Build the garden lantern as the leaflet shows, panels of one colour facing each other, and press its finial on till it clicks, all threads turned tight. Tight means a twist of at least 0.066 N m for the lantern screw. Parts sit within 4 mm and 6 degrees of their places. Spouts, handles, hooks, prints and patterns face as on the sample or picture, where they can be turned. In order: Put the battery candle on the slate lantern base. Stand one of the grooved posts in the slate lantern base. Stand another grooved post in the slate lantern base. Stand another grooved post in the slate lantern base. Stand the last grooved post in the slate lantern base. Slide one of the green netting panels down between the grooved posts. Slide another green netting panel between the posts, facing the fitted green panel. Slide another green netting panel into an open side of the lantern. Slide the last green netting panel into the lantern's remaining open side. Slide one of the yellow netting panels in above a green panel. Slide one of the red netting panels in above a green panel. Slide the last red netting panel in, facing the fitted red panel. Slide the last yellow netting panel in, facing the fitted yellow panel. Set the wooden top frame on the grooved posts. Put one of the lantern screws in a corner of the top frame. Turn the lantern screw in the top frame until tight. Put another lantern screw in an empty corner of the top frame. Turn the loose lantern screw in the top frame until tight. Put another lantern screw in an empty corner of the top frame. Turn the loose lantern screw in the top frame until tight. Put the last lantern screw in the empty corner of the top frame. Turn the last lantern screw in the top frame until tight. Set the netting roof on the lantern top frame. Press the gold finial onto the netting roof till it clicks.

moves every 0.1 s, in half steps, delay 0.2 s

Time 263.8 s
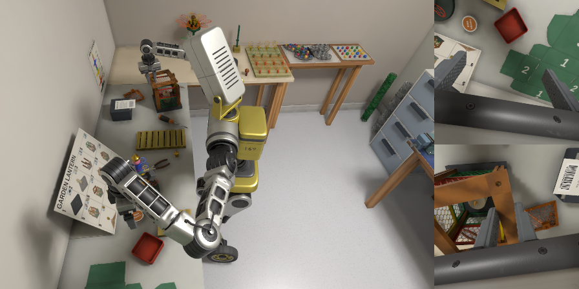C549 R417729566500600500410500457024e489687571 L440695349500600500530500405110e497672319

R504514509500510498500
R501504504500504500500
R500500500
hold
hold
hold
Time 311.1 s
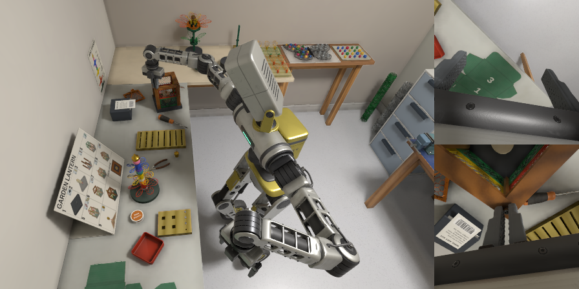C549 R422732559500600500595500469007e493683548 L523695314499600500566500425110e588672310

R500502502500608500500
R500502500500610500500
R500502500500610500500
R500502500500608500500
R500502500500608498500
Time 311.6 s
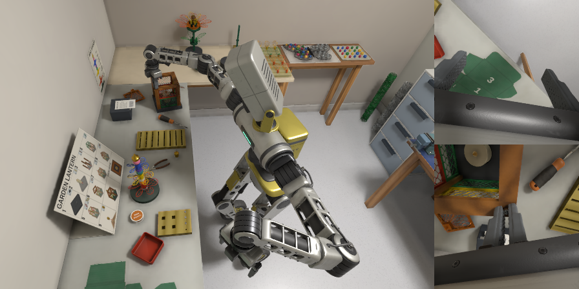C549 R422732559500600500541500409007e494684548 L523695314499600500566500425110e588672310

R500502500500610498500
R500502500500610500500
R500502500502610500500
R500502500500610500500e500494500
R500502500500610500500
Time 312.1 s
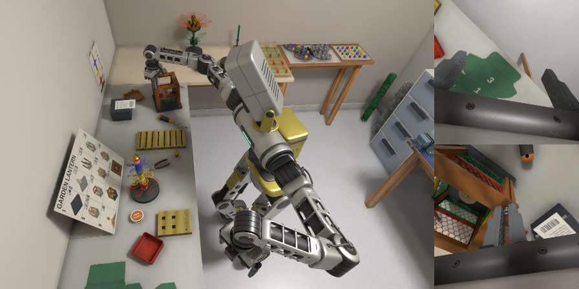C549 R422733559500600500444500417007e493684548 L523695314499600500566500425110e588672310

R500502500500608500500
R500502500500608500500
R500502500500610500500
R500502500500610500500
R500502500500610500500
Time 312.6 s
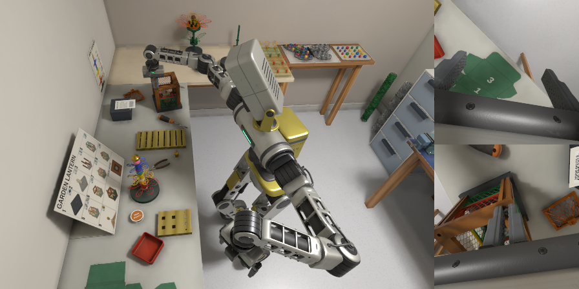C549 R422733559500600500400500505007e494684548 L524695314500600500566500425110e588671310

R500502500502610500500
R500504500502608498500
R500504500500600500500
R500504500500564500500
R500502500500524500500
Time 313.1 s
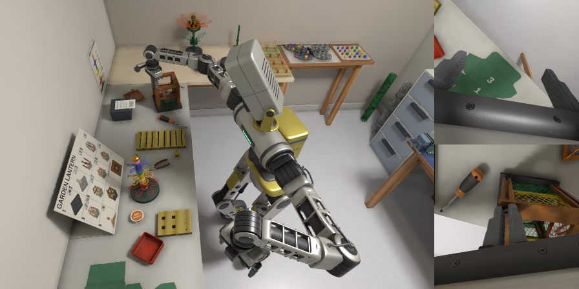C549 R422733559500600500459500591007e493684548 L524695314499600500566500425110e588671310

hold
hold
R498502500500452500510
R498502500500406500508
R498502500500390500500
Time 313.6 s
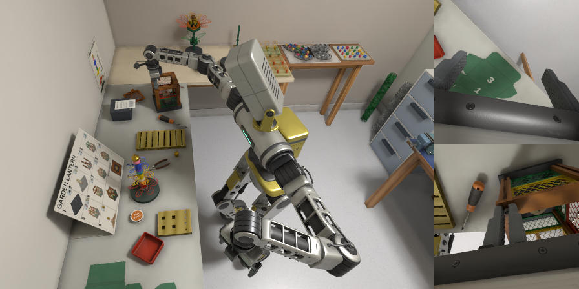C549 R423733559500600500457500590017e494684548 L524695314499600500566500425110e588671310

R500500500500390500500
R500500500500388500500
R500498500498388500500
R500500500500388500500
R500500500500388500500
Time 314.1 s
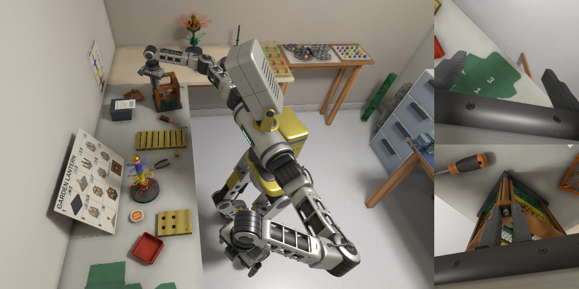C549 R422733559500600500402500519015e493684548 L523695314499600500566500425110e588671310

R500500500500388500500
R500500500500388500500
R500500500500388500500
R500500500500390500500
R500500500500390500500
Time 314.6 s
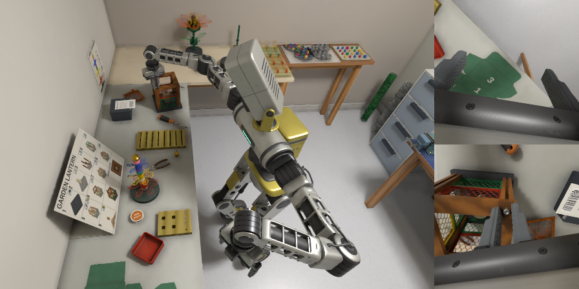C549 R422733559500600500434500425015e494685548 L523695314499600500566500425110e588671310

R500500500500388500500e498492498 Le500500502
R500500500500388500500
R498498498500388500500
R500500500500388498500
R500500500500388500500
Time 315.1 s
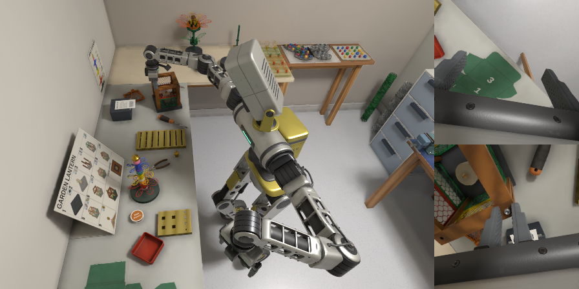C549 R422733559500600500531500405015e493684548 L523695314499600500566500425110e588671310

R500500500500390500500
R500500500500390500500
R500500500500388500500
R500500500500388500500
R500500500500388500500
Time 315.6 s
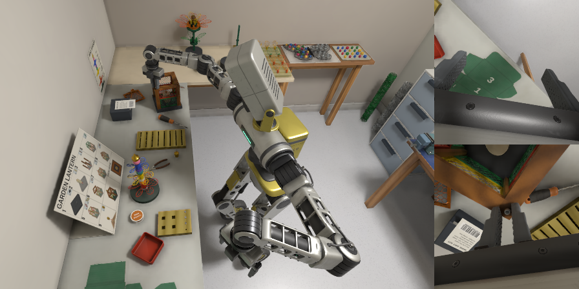C549 R422733559500600500599500489015e493684548 L523695314499600500566500425110e588671310

R500500500500388500500
R500500500498388500500
R500500500498396500500
R500500500500436500500
R500500500500476500500
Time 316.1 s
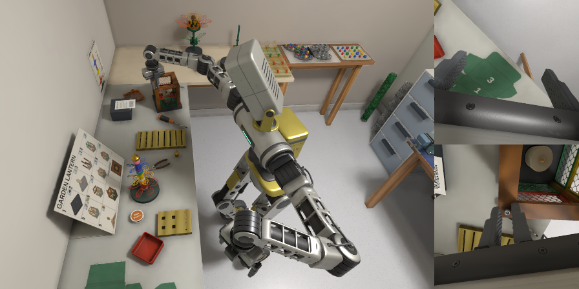C549 R422733559500600500561500579015e493685548 L523695314499600500566500425110e588671310

R500500500500496500500
hold
hold
R500504500
R500508500
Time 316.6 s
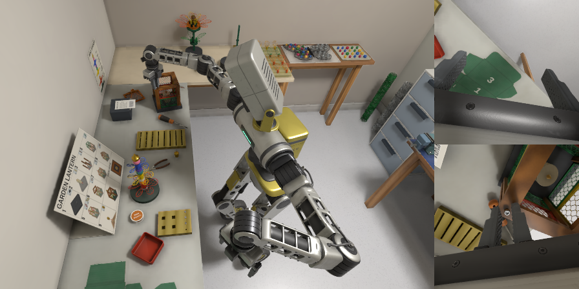C549 R422733559500600500553500585015e493685548 L523695314499600500566500425110e588671310

R500510502
R500512502
R500500500
hold
hold
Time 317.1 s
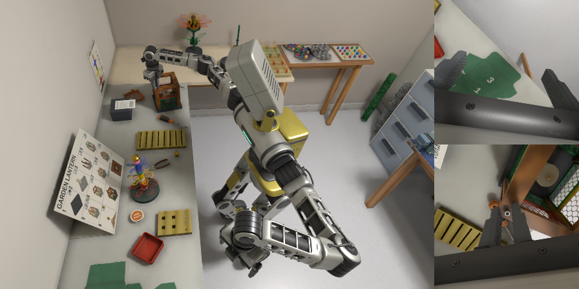C549 R422733559500600500553500585015e493685548 L524695314499600500566500425110e589671310

hold
hold
hold
R500500502500546500492
R500500502500592500500
R500500502500610500500
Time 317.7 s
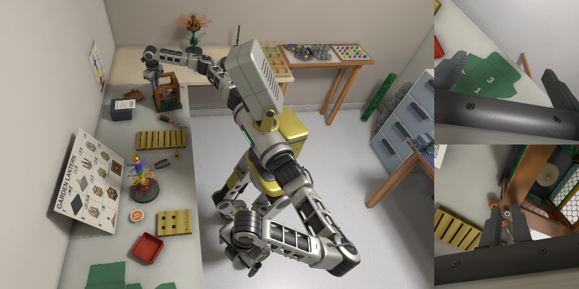C549 R422733559500600500571500571007e493685548 L523695314499600500566500425110e588671310

R500500500502612500500
R500500500502612500497
R498500500500612500506
R498500500500612500500
R500500500500612500500
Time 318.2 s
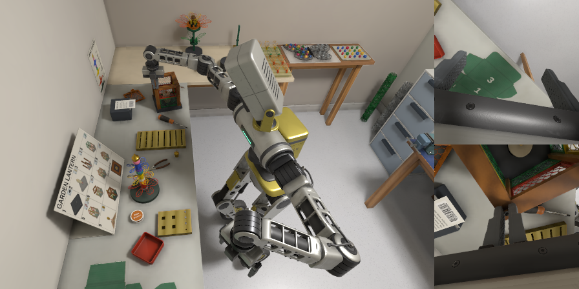C549 R422733559500600500597500475007e493685548 L523695314499600500566500425110e588671310

R500500500500612500500
R500500500500612500500
R500500500500610500500
R500500500500610500500
R498500500500612500500
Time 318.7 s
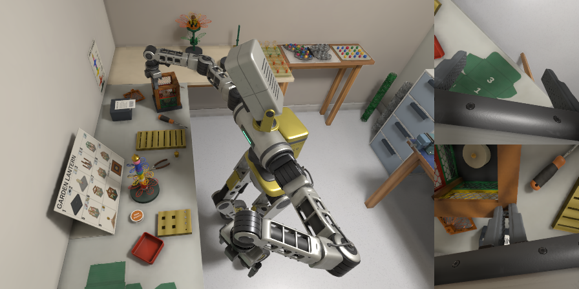C549 R422733559500600500537500407008e493686548 L523695314499600500566500425110e588671310

R498500500500612500500e498494498
R500500500500612500500
R500500500500612500500
R500500500500612500500
R500500500500612500500
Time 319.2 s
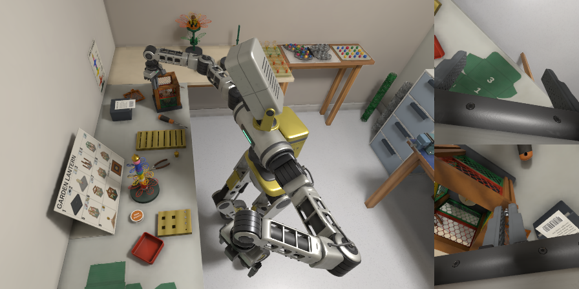C549 R422733559500600500439500421008e493685548 L523695314499600500566500425110e589671310

R500500500500612500500
R500500502500612500500
R500500500500612500500
R500500500500612500500
R500500500500610500500
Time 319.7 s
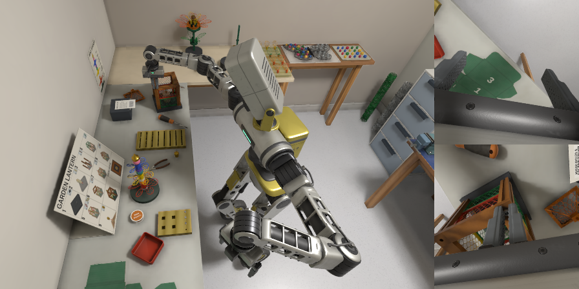C549 R422733559500600500401500513008e493685548 L523695314500600500566500425110e589671310

R500500500500610500500
R500500500500612500500
R500500500500604500500
R500500500500566500500
hold
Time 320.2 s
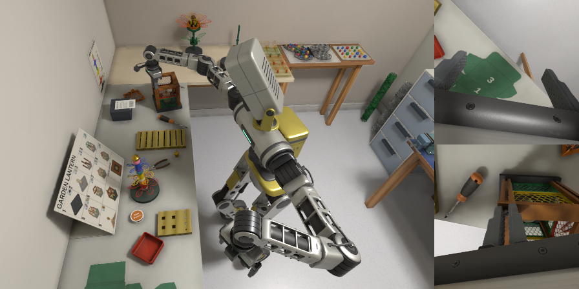C549 R422733559500600500459500591008e493686548 L523695314499600500566500425110e589671310

R500500500500504500500
hold
R500500500500492500510
R500500500500454500508
R500500500500412500500
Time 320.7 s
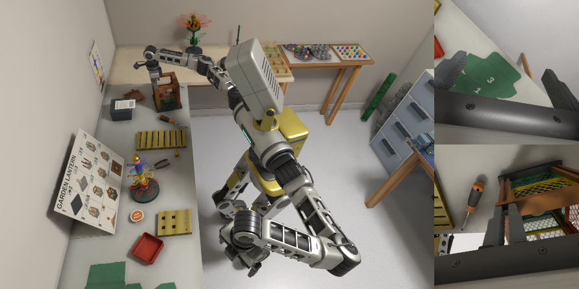C549 R422733559500600500467500594008e493686548 L523695314499600500566500425110e589671310

R500500500500392500500
R500500500500390500500
R500500500500388500500
R500500500500388500500
R500500500500388500500
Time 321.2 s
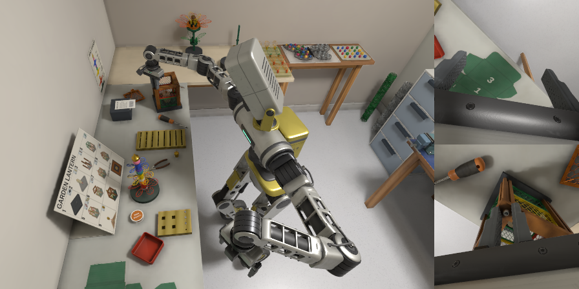C549 R422733559500600500402500519016e493686548 L523695314499600500566500425110e589671310

R500500500500388500500
R500500500500390500500
R500500500500390498500
R500500500500388498500
R500500500500388500500
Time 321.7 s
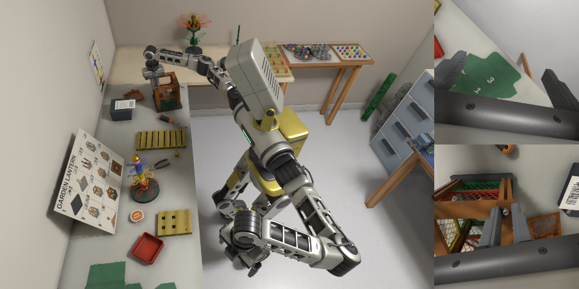C549 R422733559500600500426500433016e493686548 L523695314499600500566500425110e589671310

R500498500500388502500
R500498500500388500500
R500500500500388500500
R500502500500390500500
R500500502500390500500e500492500 Le498500500
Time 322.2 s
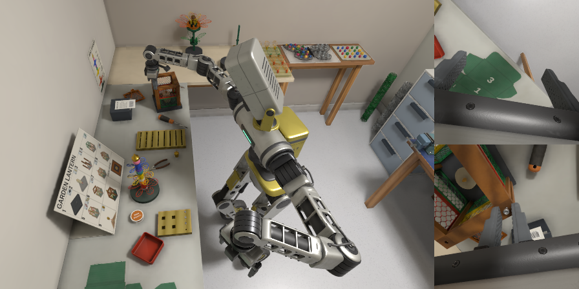C549 R422733559500600500531500405016e493687548 L523695314500600500566500425110e589671310

R500500500500388500500
R500500500500388500500
R500500500500388500500
R500498500500388500500
R500500500500388500500
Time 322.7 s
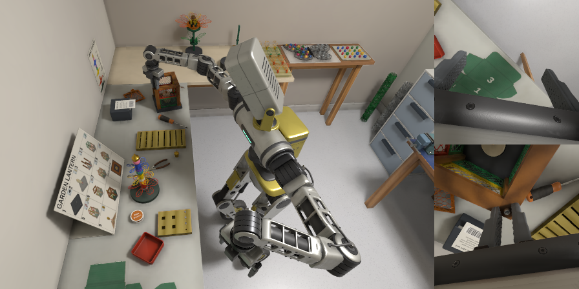C549 R422733559500600500595500469016e493686548 L523695314499600500566500425110e589671310

R500500500500388500500
R500500500500390500500
R500500500500390500500
R500500500500396500500
R500500500500434500500
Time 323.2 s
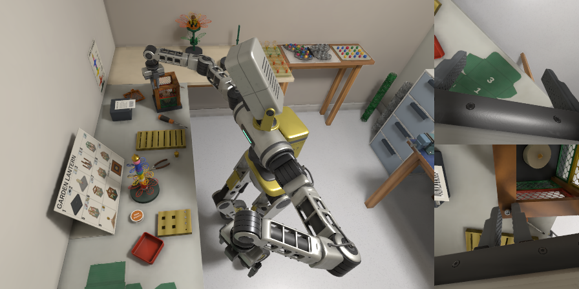C549 R422733559500600500568500573016e493686548 L523695314499600500566500425110e589671310

R500500500500476500500
hold
hold
R500500500500546500492
R500500500500592500500
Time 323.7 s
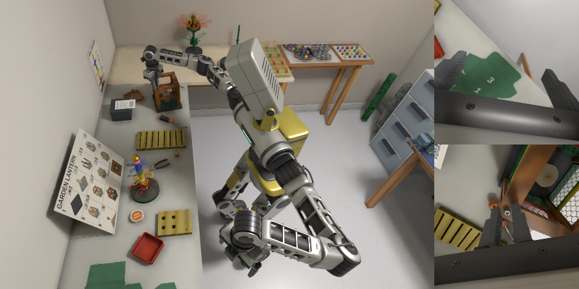C549 R422733559500600500553500585016e493686548 L523695314499600500566500425110e589671310

R500500500500610500500
R500500500500612500497
R500500500500612500500
R500500500500612500500
R498500500500612500500
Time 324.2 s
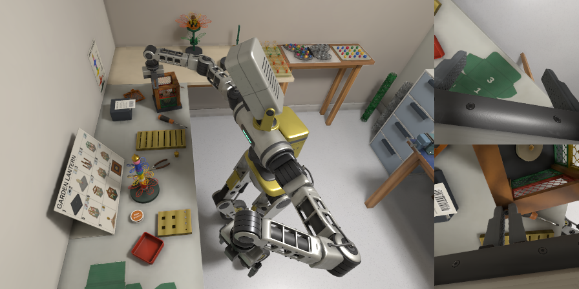C549 R422733559500600500600500496007e493686548 L523695314499600500566500425110e589671310

R498500500500612500500e498494498 Le500500502
R500500500500612500500
R500500500500612500500
R500500500500612500500
R500500500500612500500
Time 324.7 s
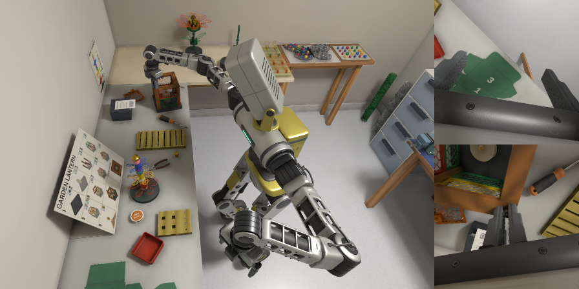C549 R422733559500600500555500417007e493686548 L523695314499600500566500425110e589671310

R500500500500610500500
R500500500500610500500
R498500500500612500500
R498500500500612500500
R500500500500612500500
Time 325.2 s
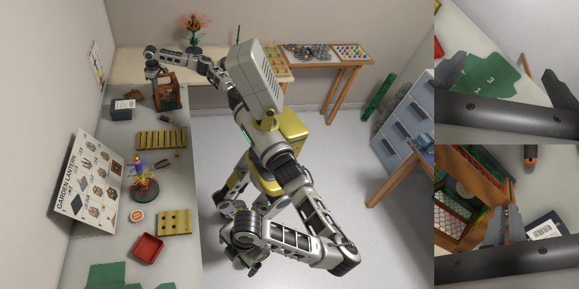C549 R422733559500600500456500410007e493686548 L523695314499600500566500425110e589671310

R500500500502612500500
R500500502502612500500
R500500500500612502500
R500500500500612502500
R500500500500610500500
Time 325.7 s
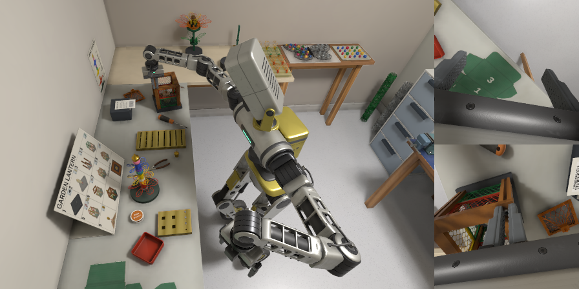C549 R422733559500600500400500492007e493687548 L523695314500600500566500425110e589671310

R500500500500610500500e500496502
R500500500500612500500
R500500502502612500500
R500500502502604500500
R500500500500566500500
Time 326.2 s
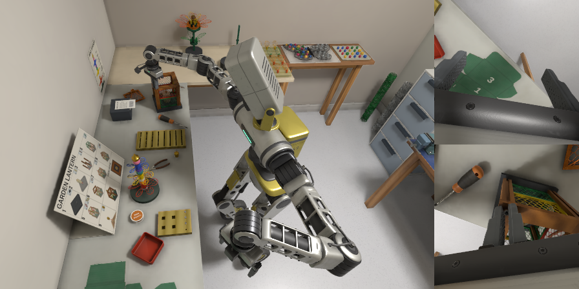C549 R422733559500600500443500582007e493686548 L523695314499600500566500425110e589671310

R500500500500524500500
hold
hold
R500500500500454500508
R500500500500408500500
